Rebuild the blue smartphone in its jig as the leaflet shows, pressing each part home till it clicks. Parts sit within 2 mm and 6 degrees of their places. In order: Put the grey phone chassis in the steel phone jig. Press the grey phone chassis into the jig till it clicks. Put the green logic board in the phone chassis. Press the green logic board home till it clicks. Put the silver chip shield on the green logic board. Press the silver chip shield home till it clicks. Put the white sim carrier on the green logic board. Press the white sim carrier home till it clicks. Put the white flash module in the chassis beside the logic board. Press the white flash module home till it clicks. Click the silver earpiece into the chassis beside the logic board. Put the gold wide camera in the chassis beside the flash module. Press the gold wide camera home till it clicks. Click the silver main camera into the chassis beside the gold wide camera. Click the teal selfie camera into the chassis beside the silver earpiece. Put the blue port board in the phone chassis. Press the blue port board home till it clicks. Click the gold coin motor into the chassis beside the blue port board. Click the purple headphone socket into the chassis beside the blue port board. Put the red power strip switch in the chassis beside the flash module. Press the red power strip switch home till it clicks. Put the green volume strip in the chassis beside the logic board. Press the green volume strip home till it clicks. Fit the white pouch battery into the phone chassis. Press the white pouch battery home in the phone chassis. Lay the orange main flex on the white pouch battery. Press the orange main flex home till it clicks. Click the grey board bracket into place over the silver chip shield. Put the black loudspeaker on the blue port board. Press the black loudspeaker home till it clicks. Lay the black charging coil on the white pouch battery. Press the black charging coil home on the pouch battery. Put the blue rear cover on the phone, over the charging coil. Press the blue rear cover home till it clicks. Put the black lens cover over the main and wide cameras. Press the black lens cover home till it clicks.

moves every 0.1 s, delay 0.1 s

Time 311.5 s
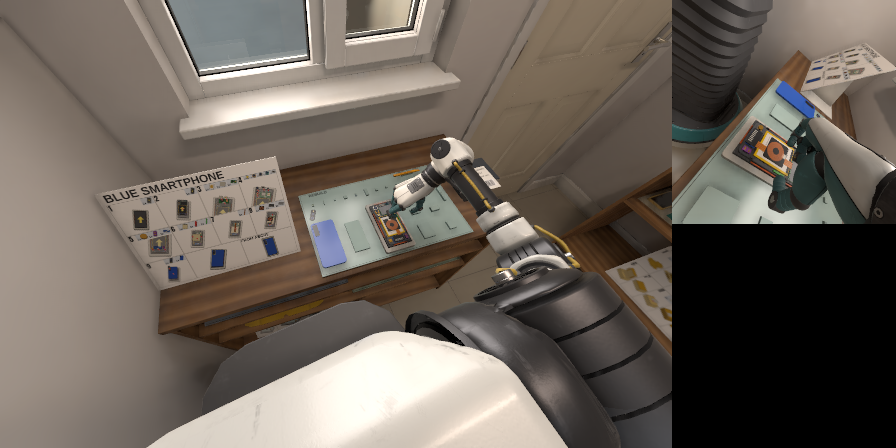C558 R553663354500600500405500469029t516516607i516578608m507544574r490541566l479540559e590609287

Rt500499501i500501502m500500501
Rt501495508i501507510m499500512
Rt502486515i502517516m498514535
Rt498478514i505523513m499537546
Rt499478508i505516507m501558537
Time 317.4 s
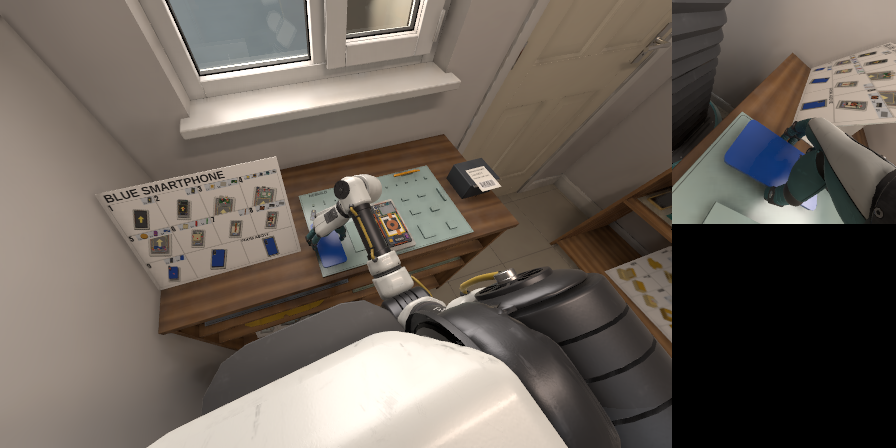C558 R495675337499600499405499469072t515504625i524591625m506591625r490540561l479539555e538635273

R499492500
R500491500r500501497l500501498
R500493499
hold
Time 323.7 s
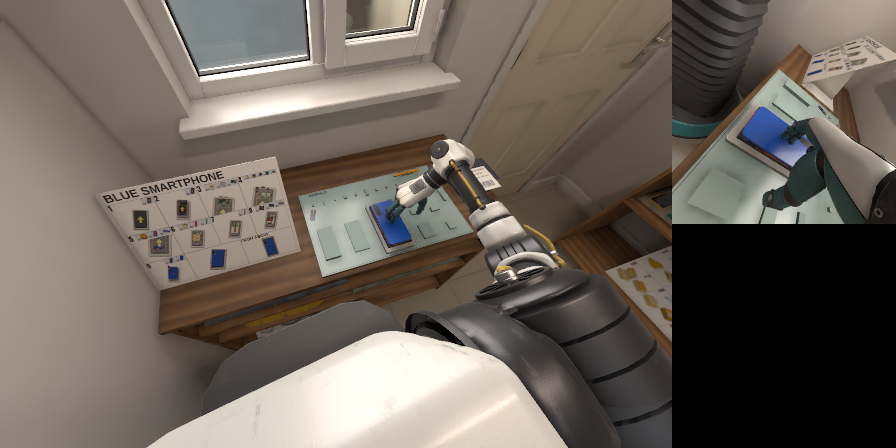C558 R556668358501600500404501471082t515498624i524596625m506595625r490540566l478539559e585611290

hold
Rm500501501
hold
hold
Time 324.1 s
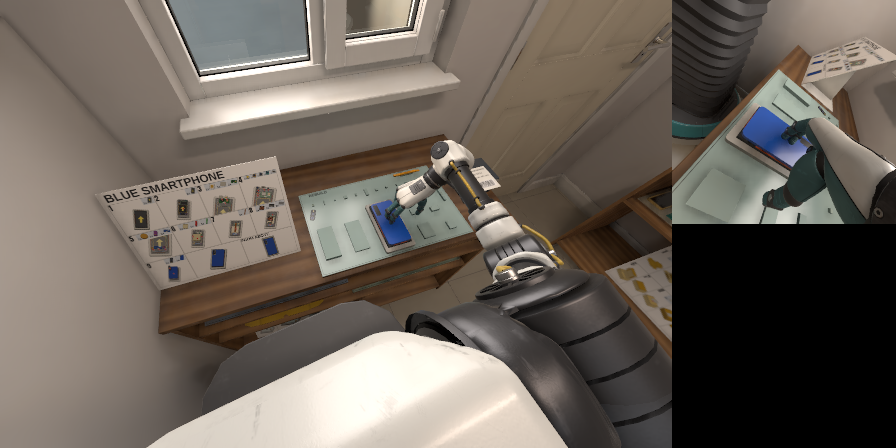C558 R556669358499600500404499471082t515498624i524596625m506595624r490540566l478539559e585611291

R499496499m500502502
R499489498i500499500
R499489499
Rm500499500
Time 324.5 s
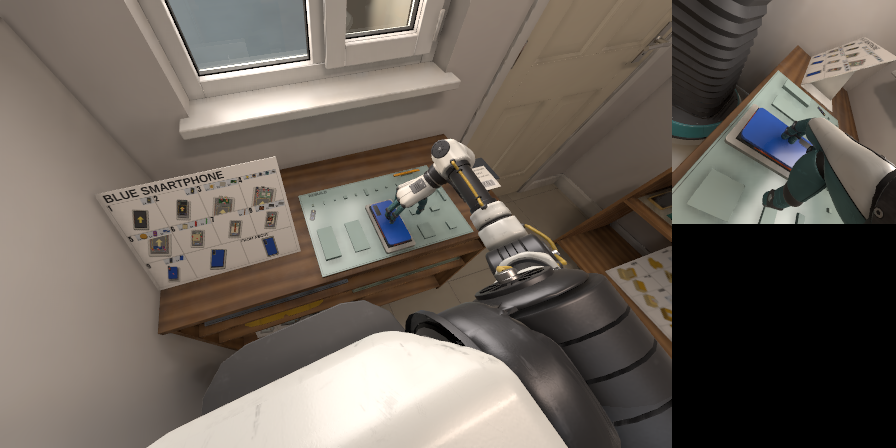C558 R556667357500600500404500471083t515498624i524595625m506597626r490540566l478539559e586610290

hold
Ri500501500m500499499
R499498499
Rm500499500
Rt500497500i497503500m499486498
Rt500494500i494507500m498461482
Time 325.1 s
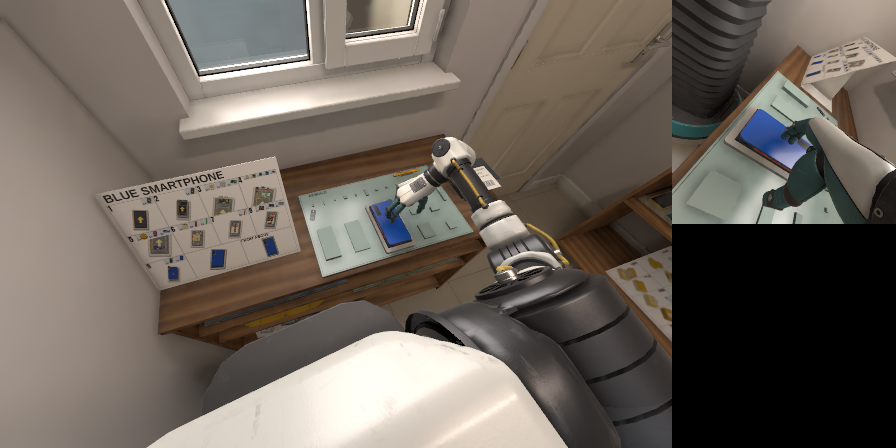C558 R556666358501600500404501471082t515498624i523597625m506592625r490540566l478539559e586610290

Rt500491499i493508499m499455463
Rt500493498i494506498m501465458
Rm501486471
hold
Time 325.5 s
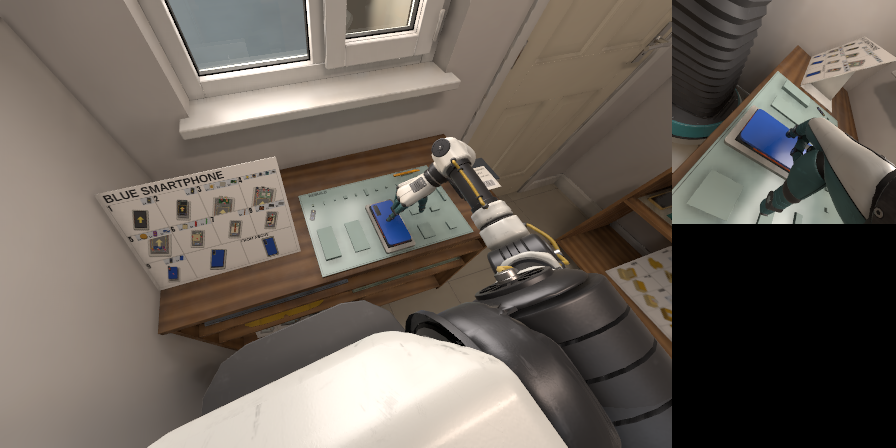C558 R556666357501600500404501471070t515489623i515603624m506544582r490540566l478539559e586610290

Rt500499500m501499494
Ri500503499m501500495
hold
hold
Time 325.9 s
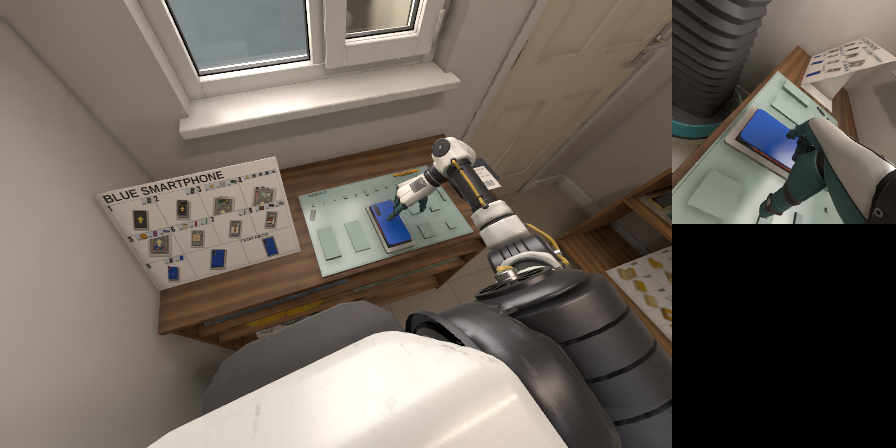C558 R556666357501600500404501471071t515488623i515604624m507544574r490540566l478539559e586610290

hold
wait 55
R490496500500502500500t500510501i500495501
R481495501500503500500t500516500i500488501
R472495502500504500500t500515498i500488501
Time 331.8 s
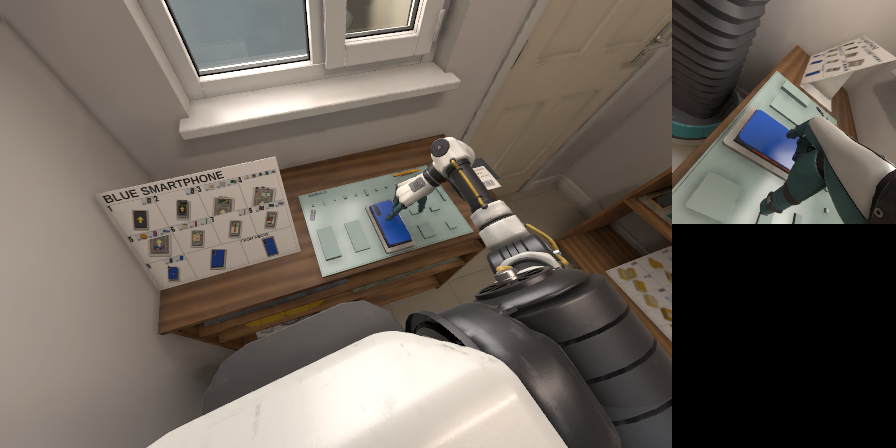C558 R553666358501600500404501473059t515497624i515599626m507544574r490540566l478539559e585611290

R468497502500504500500t500511493i500491499
R467498502500505500500t501512486i500490489
R467498502501505500500t501510486i500488484
R468498502501505500500t501512489i501490484
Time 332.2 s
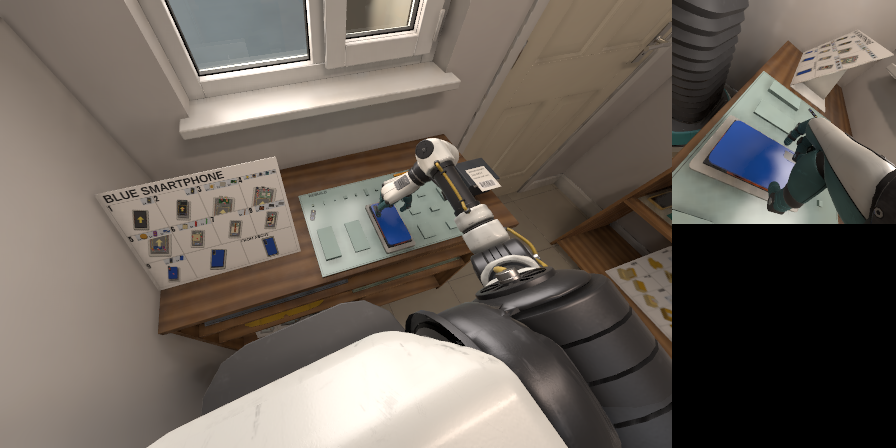C558 R541665359501600500402501479034t516514611i515582616m507544574r490540566l478539559e579616290

R468498502500504501500t501512495i501491491
R468499502500504501500t501508498i502490497
R467499503500504500500t501505500i502489500
R467499502500505500500t501505500i501495500
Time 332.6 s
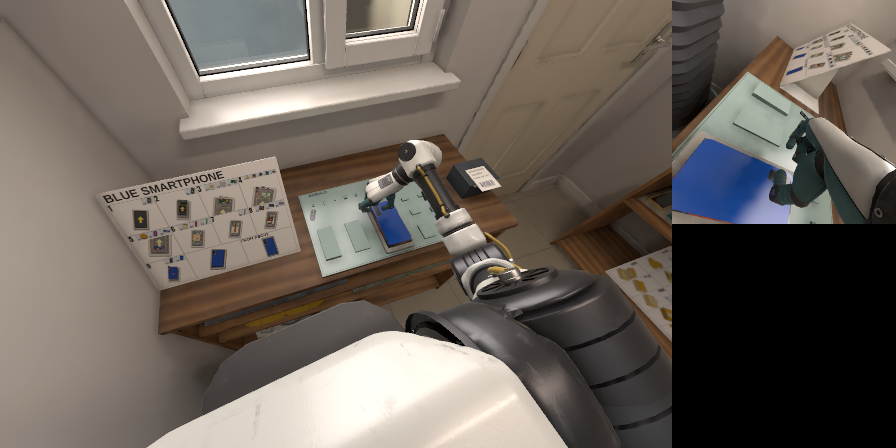C558 R530666360500600500401500484017t517524607i517569608m507544574r490540566l478539559e570621290

R467498502500505500500t500502500i499500500
R468498502501505500500t499499499i500497499r500500499l501500499
R468499502501505500500t500499500i500498500r499500500l501500500
R468498502501505500500t500499500r499500500
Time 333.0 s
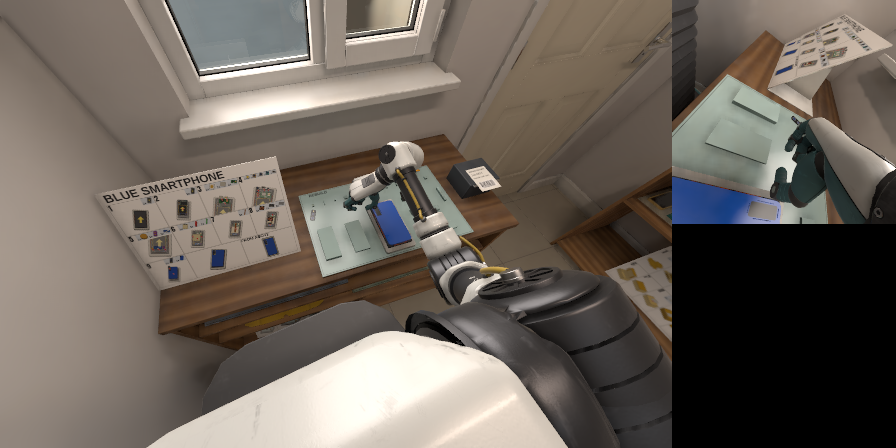C558 R518666361500600500400500491014t517526606i517566607m507544574r490540566l479539559e559625290

R468499502500504500500t501505499i501496499m500500498r500500499l500500499
R467498502500504500500t500502499i500498499m499500500r501500500l500500501
R467499502500504500500t501505498i501495498m500500499r500500498l500500499
R467498502501505500500t500500501i499502501m500500501r500500501l500500501
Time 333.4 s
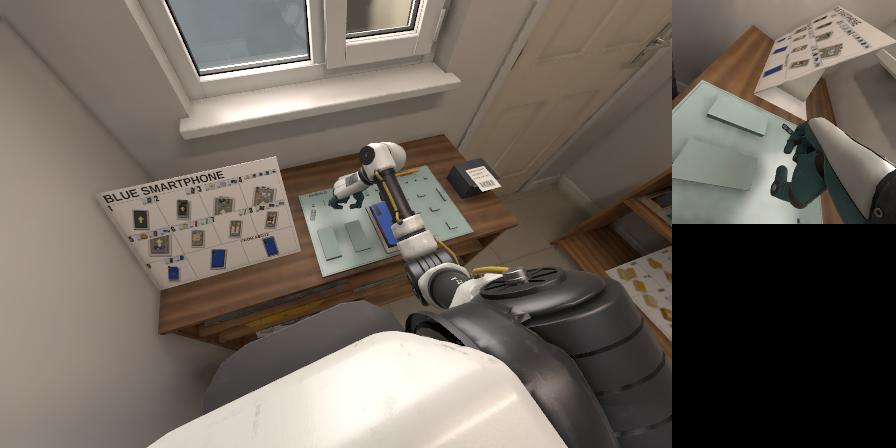C558 R506666362500600500400500496009t517529605i518563607m506544573r490540565l479539559e547627290

R468499502500505500500t500499501m500500501
R468498502500505500500
R468499502500505500500i500501500
R469501502501504500500
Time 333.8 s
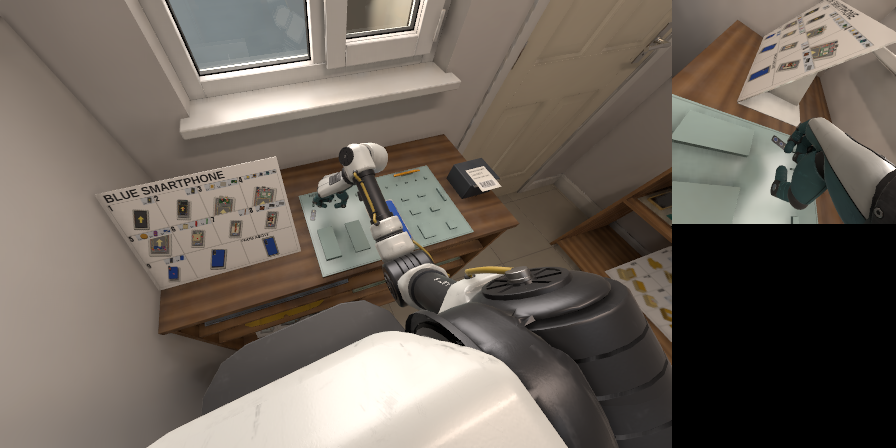C558 R494666364500600499400500503011t517528606i517565608m506544574r490540566l478539560e536627290

R470506502501504500500
R474513501501504500500
R478519501
R486524500500502500500
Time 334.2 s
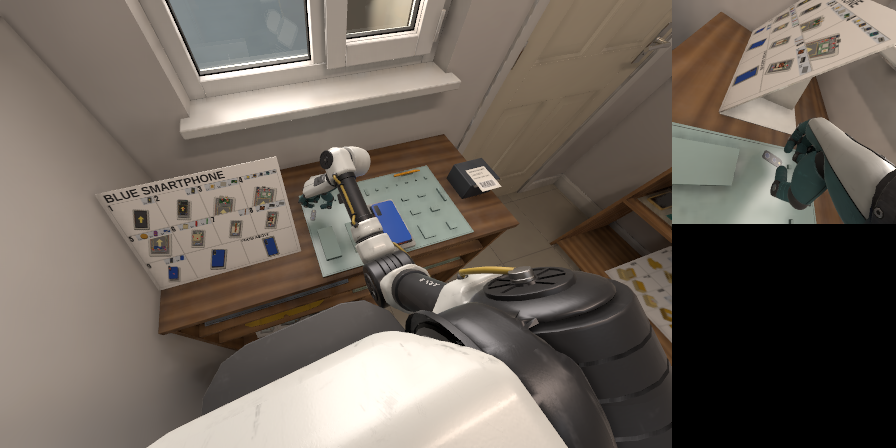C558 R484671365500600500400500508011t517528606i518565608m506544574r490540566l478539560e527627290

R491524500
R496518499
R498509499
R499502499501501500500
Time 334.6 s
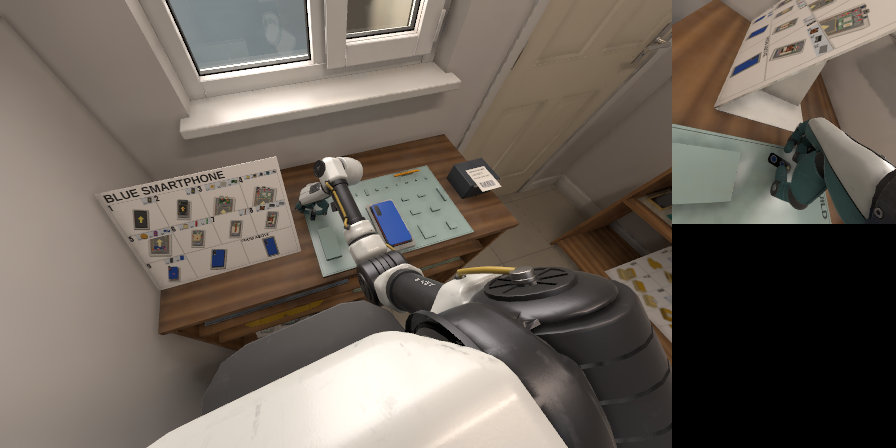C558 R481678365500600500400500508011t517528606i518565608m506544574r490540566l478539560e525626290

hold
hold
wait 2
R500500500
R500502501
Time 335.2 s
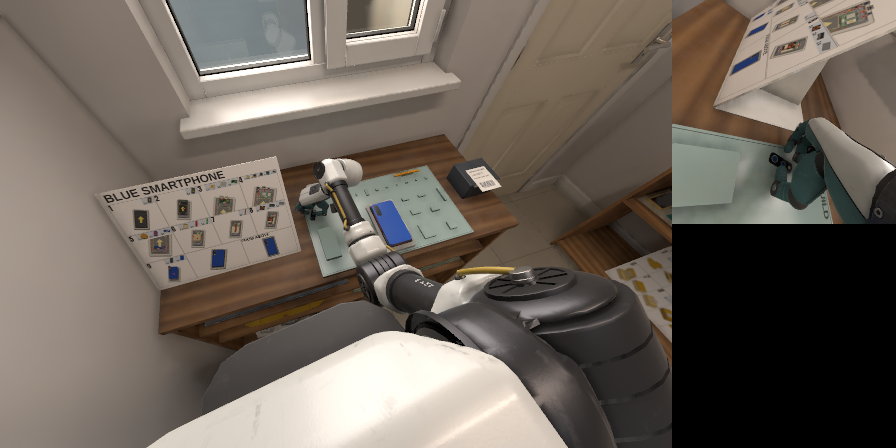C558 R481679365500600500400500509011t517528606i518565608m506544574r490540566l478539560e525627289

R500504501
R499504501500500501500
R499503500
R500501499
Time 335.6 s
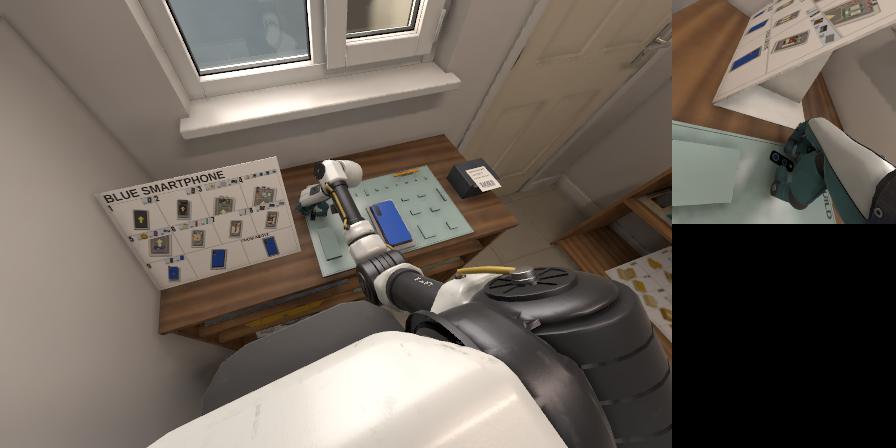C558 R481681366499600500400499509011t517528606i518565607m506544574r490540566l478539560e525626290

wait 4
R500500499i500500501
R501500499
hold
Ri499500501
hold
hold
Rt500505500i500495500
hold
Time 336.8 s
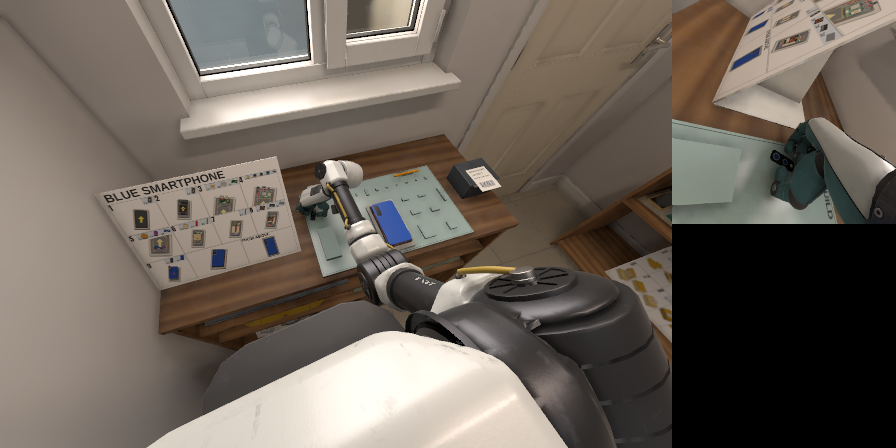C558 R481681366499600500400499509011t517528606i517565608m506544574r490540566l478539560e526626291

Ri501495500
Ri500495500
hold
R500500498t500497500i500499500
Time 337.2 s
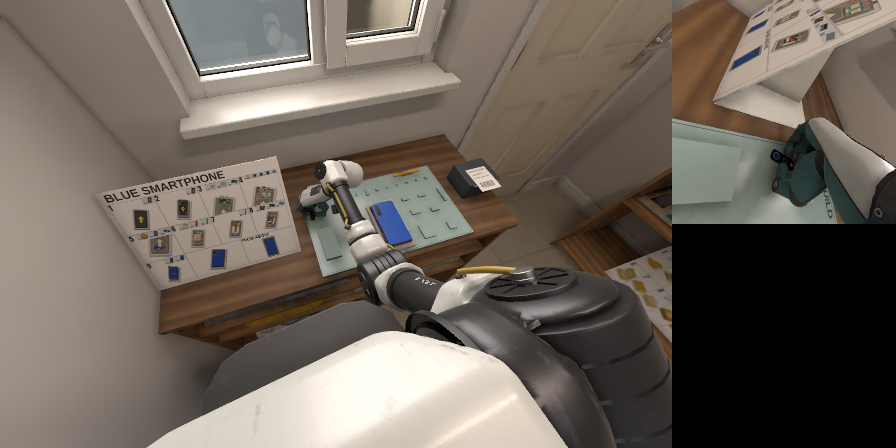C558 R481681366499600500400499509005t517533606i518561608m506544574r490540566l478539560e526626291

Rt500500499i500498499m500500499r500500498l501500499
Rt501503498i501496498m500500497r500500497l501500497
R500499498
R500498499t500503499m500500497r500500497l501500497
